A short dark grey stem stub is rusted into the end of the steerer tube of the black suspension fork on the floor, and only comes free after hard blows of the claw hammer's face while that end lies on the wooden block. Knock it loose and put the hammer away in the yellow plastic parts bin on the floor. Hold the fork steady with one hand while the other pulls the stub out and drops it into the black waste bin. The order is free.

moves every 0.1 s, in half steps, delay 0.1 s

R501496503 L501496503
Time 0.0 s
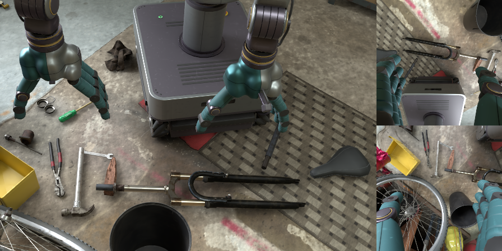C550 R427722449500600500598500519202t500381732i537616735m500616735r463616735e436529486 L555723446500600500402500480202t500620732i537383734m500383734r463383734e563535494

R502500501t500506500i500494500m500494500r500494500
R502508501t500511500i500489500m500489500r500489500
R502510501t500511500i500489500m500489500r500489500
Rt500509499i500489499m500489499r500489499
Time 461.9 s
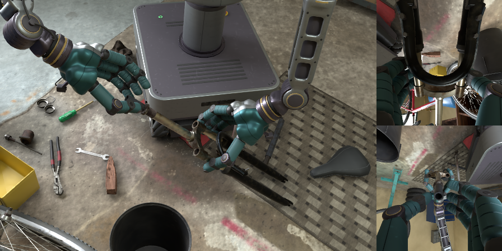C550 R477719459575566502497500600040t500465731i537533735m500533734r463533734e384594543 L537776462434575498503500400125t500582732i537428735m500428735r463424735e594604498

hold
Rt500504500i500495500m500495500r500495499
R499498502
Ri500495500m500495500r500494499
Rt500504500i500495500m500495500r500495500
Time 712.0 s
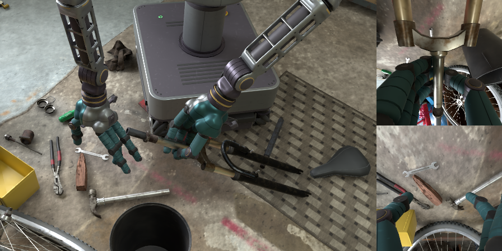C550 R436818484494599485585497448156t500407732i537664707m500592735r463664707e440620499 L512779457453586481520489403000t500512731i537495734m500489735r463496734e620624515

R547502491504536495500t500480500m500518500
R553506483504536495500t500487501m500514500
R555508482506536496500t500495501m500507500
R555508477506536496500t500497501
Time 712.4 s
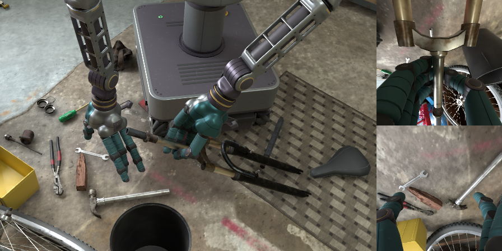C550 R446819482495599488568495427202t500385732i537664707m500615735r463664707e447621495 L512779457453586481520489403000t500512731i537495734m500489735r463496734e620624515

R554508479504536495500t500496499
R553510483504534495500
R551510480503534497500t500498499
R553510481503534497500
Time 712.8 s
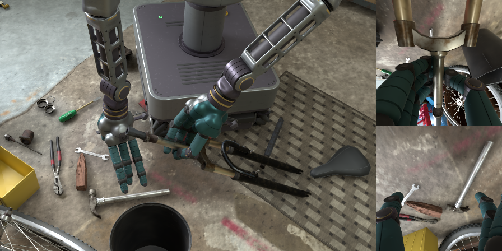C550 R457822478496600493545496411202t500381732i537664707m500617735r463664707e459624493 L512779457453586481520489403000t500512731i537495734m500489735r463496734e620624515

R546510482502530496500
R535516488502522496500
R521524491501514498500
R510532497
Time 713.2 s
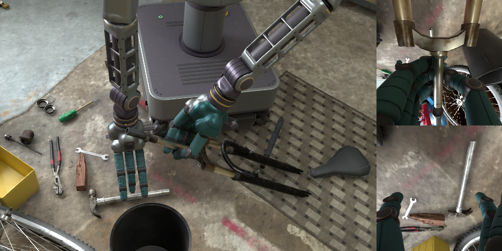C550 R466825474498600496524497403202t500381732i537664707m500617735r463664707e471627492 L512779457453586481519489402000t500512731i537495734m500489735r463496734e620624515

R503526499
hold
R500498500
hold
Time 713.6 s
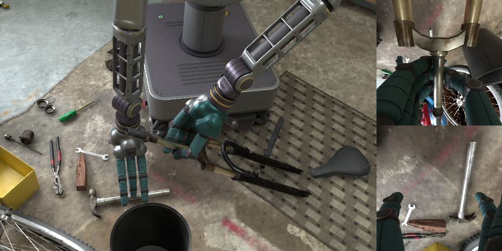C550 R468831474498600497521498402202t500381732i537664707m500617735r463664707e477634496 L512779457453586481520489403000t500512731i537495734m500489735r463496734e620624515

hold
hold
hold
R497496501
hold
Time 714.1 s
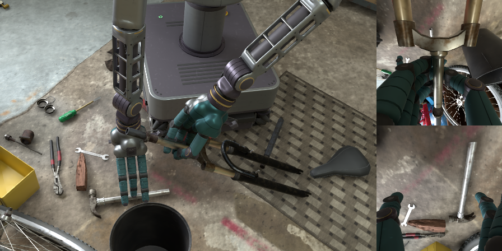C550 R468831474498600496522497402202t500381732i537664707m500617735r463664707e476634496 L512779457453586481520489403000t500512731i537495734m500489735r463496734e620624515

R497496501
hold
hold
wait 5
Re498506504
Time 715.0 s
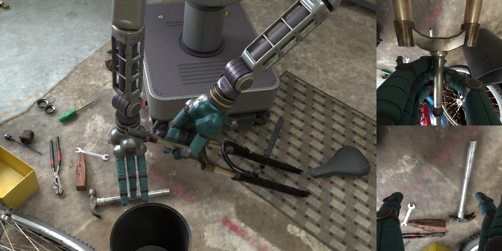C550 R467831474498600496522497402202t500381732i537664707m500617735r463664707e476634496 L512779457453586481520489403000t500512731i537495734m500489735r463496734e620624515

hold
R500496500
Re496506505
hold
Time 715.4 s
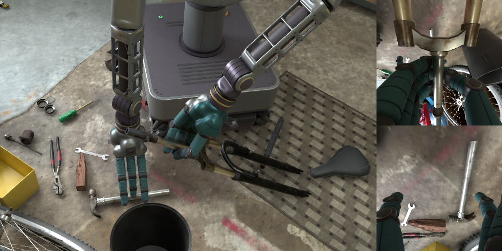C550 R467831474498600496522497402202t500381732i537664707m500617735r463664707e475634496 L512779457453586481520489403000t500512731i537495734m500489735r463496734e620624515

hold
hold
R502496501
Re491504505
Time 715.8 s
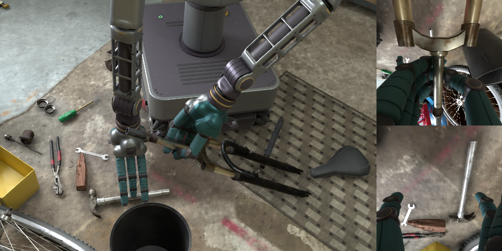C550 R467831474498600497522497402202t500381732i537664707m500617735r463664707e475634496 L512779457453586481520489403000t500512731i537495734m500489735r463496734e621624515

hold
hold
hold
hold
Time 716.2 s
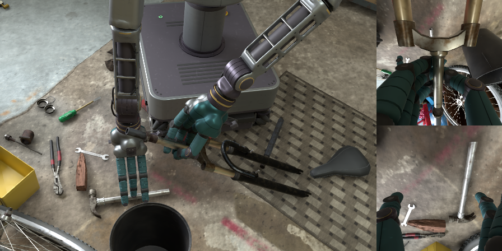C550 R467831474497600497522497402202t500381732i537664707m500617735r463664707e474634496 L512779457453586481520489403000t500512731i537495734m500489735r463496734e621624514

R501508498e485520520
R501522498e482536534
R501530503501500498500e471550549
R497528507502500496500e466548551
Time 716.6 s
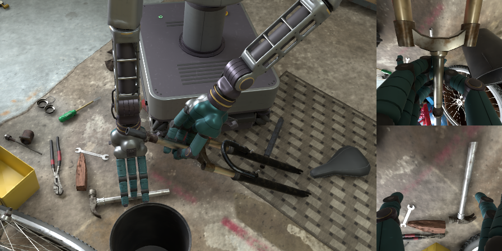C550 R468833473498600497522498402202t500381732i537664707m500617735r463664707e472637499 L512779457452586481520489403000t500512731i537495734m500489735r463496734e621624514

R497518507e468534541
R496514509e470528535
R497506512e479518524
R498500510499502497500e488510514
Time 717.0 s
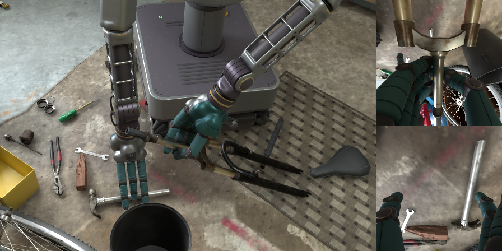C550 R467838475499600499522499403202t500381732i537664707m500617735r463664707e466644507 L512779457453586481520489403000t500512731i537495733m500489735r463496734e621624515

R499496513503502497500e489508511
R498496510e487508510
R497496512503500499500e489506511
R498498516m500499500e495508511
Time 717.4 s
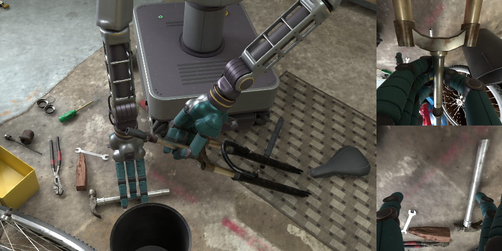C550 R466839477500600500522500402202t500381732i537664707m500618735r463664707e464645508 L512779457453586481520489403000t500512731i537495734m500489735r463496734e621624515

R497500518501500503500e503506508
R499500519500500504500m500496501e509506504
R500500515m500494502e509506504
Rm500491503e504508506
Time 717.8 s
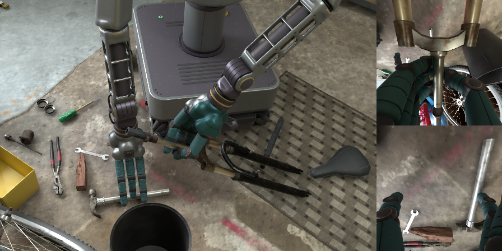C550 R466840480499600500522500402202t500381732i537664707m500623732r463664707e464644508 L512779457452586481520489403000t500512731i537495733m500489735r463496734e620624514

Rm500491504
Rm500490504
Rm500490504
R501498507m500489504
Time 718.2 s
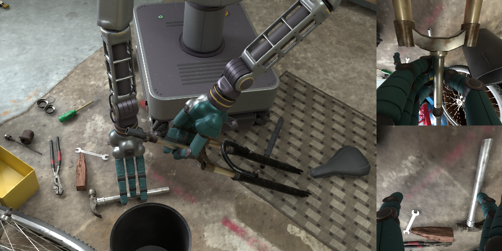C550 R466840480499600499522499402202t500380732i537664707m500621733r463664707e464644508 L512779457453586481520489403000t500512731i537495734m500489735r463496734e620624514

R499502513502500496500m500488504
R497504518m500488505
R494504521504498500500m500487505
R493502523507496505500e498512514
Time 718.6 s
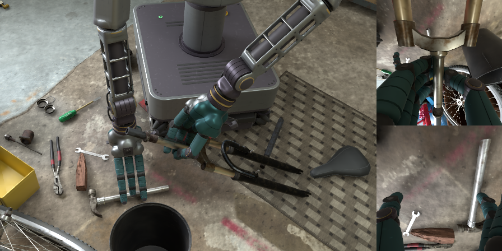C550 R465840482501600497522497403202t500380732i537664707m500621733r463664707e462645509 L512779457453586481520489403000t500512731i537495734m500489735r463496734e620624514

R489502528508496506500m500484506e498514514
R485502531508494506500m500483506e488514519
R483502532510492502500m500481507e473516528
R477502534511490505500m500480507e472516525
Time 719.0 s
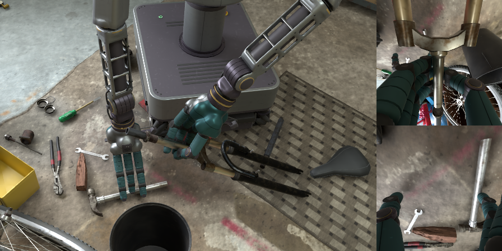C550 R462841485500600497527497404202t500380732i537664707m500623732r463664707e461644509 L512779457452586481520489403000t500512731i537495734m500489735r463496734e620624514

R474500537512490507500m500479507e484510517
R474500537511488511500m500478508e505508504
R472498536512488513500m500476508e517506501
R473500534512488513500m500477508e519508501
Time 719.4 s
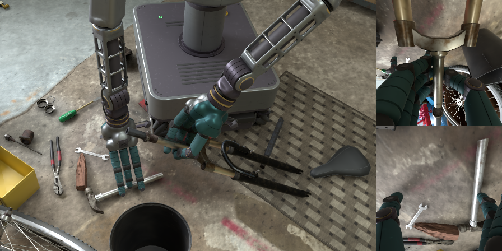C550 R457840489499600497535497407202t500380732i537664707m500621733r463664707e459643508 L512779457452586481520489403000t500512731i537495734m500489735r463496734e620624514

R469500533512488513500m500476508e510508506 Li500504498
R471502534511488511500m500477508e497510512
R471502534511490511500m500476508e482510517
R478502528513492512500e485510515
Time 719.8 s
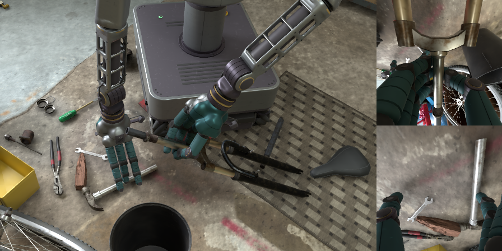C550 R450840493497600496545498410202t500380732i537664707m500618734r463664707e464643506 L512779457453586481519489402000t500512731i537495734m500489735r463496734e620624514

R484500524511494515500e501510509
R496500526511500515500m500475508
hold
Rm500473508
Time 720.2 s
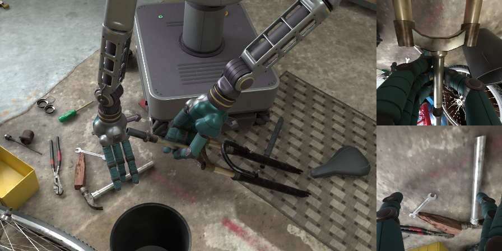C550 R448840492494600497545500411202t500380732i537664707m500618734r463664707e471644506 L512779457452586481520489403000t500512731i537495734m500489735r463496734e620624514

hold
Rm500486504
Rm500509498
R504484510m500519495
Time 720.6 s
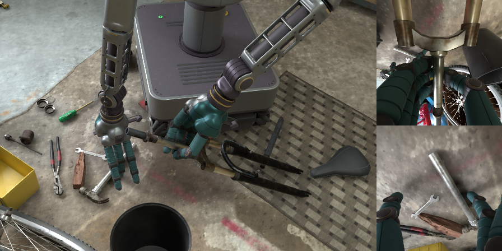C550 R446841496490600500547504412187t500380732i537664707m500595741r463664707e470645507 L512779457453586481519489402000t500512731i537495733m500489735r463496734e620624514

R507480509504500502500m500519494 L501488503
R509470504e523478475
R508462497500498500500e542472465
R517452501500490500500e563466461
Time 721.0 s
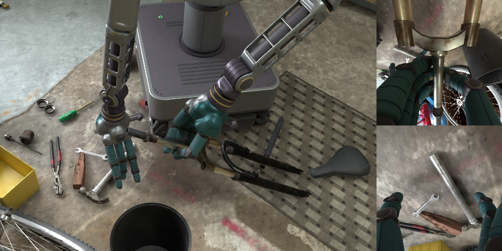C550 R448838496490600501547505412202t500381732i537664707m500615735r463664707e473642504 L512779457453586481519489402000t500512731i537495733m500489735r463496734e620624515

R525446502501482503500e576462462
R535440499501472503500m500501500e587460467 L504486502
R541442500504468502500
R539448499504468502500
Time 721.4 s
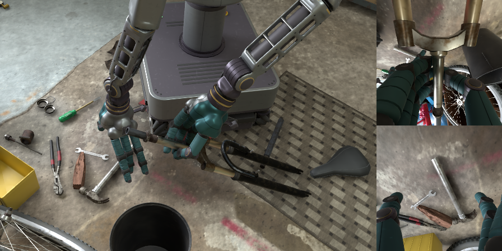C550 R453827495490599498559504420202t500380732i537664707m500617735r463664707e491635496 L512779457452586481519489402000t500512731i537495733m500489735r463496734e620624514

R536454495502470501500e569472485 L501488503
R529460499502474501500e554476490
R523464496501478503500e535476488
R516476498502486501500e513482490
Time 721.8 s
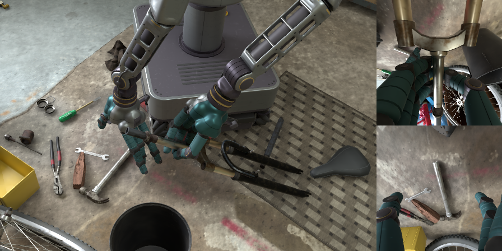C550 R459819494490599497574505433202t500380732i537664707m500617735r463664707e507629493 L512779457453586481519489402000t500512731i537495733m500489735r463496734e620624514

Re498494495
hold
hold
hold
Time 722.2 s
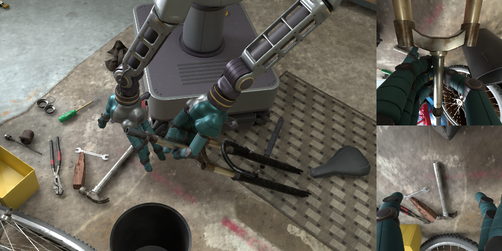C550 R461817494490599497577506436202t500380732i537664707m500617735r463664707e510627493 L512779457453586481519489402000t500512731i537495733m500489735r463496734e620624514

hold
hold
R502496501
hold
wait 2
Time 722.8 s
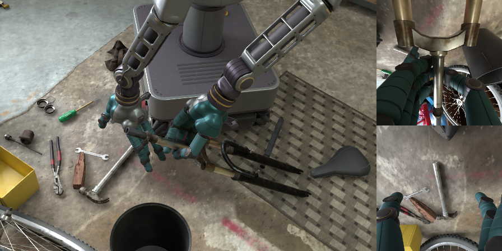C550 R461817494490599497577506436202t500380732i537664707m500617735r463664707e510627492 L512779457453586481519489402000t500512731i537495733m500489735r463496734e620624514

Ri500499501
Ri500491507r500492507
Ri500475518r500476518
Ri500462523r500466522
Ri500468519r500468519
Ri500475512r500476512
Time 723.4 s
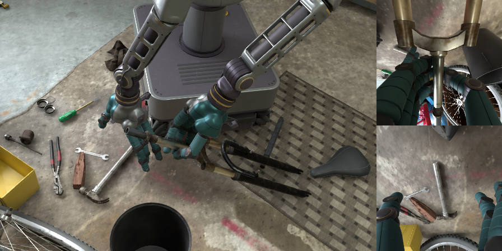C550 R461817494490599497577506436202t500380732i537642723m500617735r463643722e510627492 L512779457453586481519489402000t500512731i537495733m500489735r463496734e620624514

Rr500484506
Rr500491503 Lt500484492m500511495
hold
Rt500504500i500495500m500496500r500495501
